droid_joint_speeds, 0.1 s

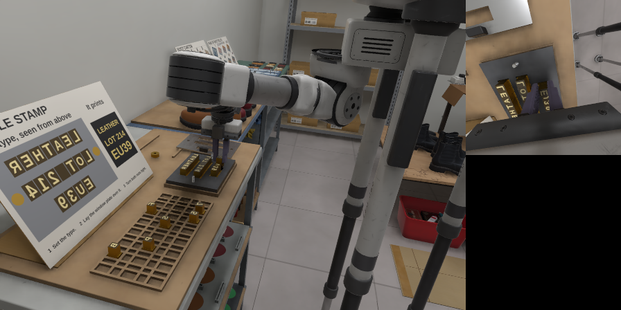R joints -53 102 98 141 88 77 2, 532 -85 66, 0 1 -100, -100 -2 0, 17. Torso joints 676. Base. Camera 264 805 502, 23 -88 -42, -96 -28 6

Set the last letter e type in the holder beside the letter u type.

[-0.03, -0.01, 0.04, 0.01, 0.04, -0.02, 0.02, 1.00, 0.000, 0.000, 0.000, 0.00]
